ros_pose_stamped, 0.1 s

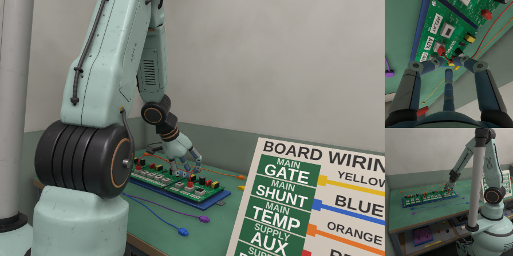R 401 141 93, 51 -8 -86, 86 -1 51, 21, tips 0 -18 146, 16 9 146, -16 9 147. Base. Camera -265 -402 401, 77 61 -19, 63 -78 1
pose: {position: {x: 0.4011, y: 0.1412, z: 0.0934}, orientation: {x: 0.693, y: 0.669, z: 0.163, w: 0.212}}
gripper: {position: 0.0205}
thumb: {thumb_x: 0.0000, thumb_y: -0.0181, thumb_z: 0.1461}
index: {index_x: 0.0159, index_y: 0.0088, index_z: 0.1463}
middle: {middle_x: -0.0161, middle_y: 0.0090, middle_z: 0.1466}
base: {forward: 0.0000, left: 0.0000, turn_left: 0.000}

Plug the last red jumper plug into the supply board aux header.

pose: {position: {x: 0.4014, y: 0.1414, z: 0.0939}, orientation: {x: 0.704, y: 0.670, z: 0.121, w: 0.199}}
gripper: {position: 0.0208}
thumb: {thumb_x: 0.0000, thumb_y: -0.0187, thumb_z: 0.1463}
index: {index_x: 0.0154, index_y: 0.0084, index_z: 0.1456}
middle: {middle_x: -0.0161, middle_y: 0.0089, middle_z: 0.1459}
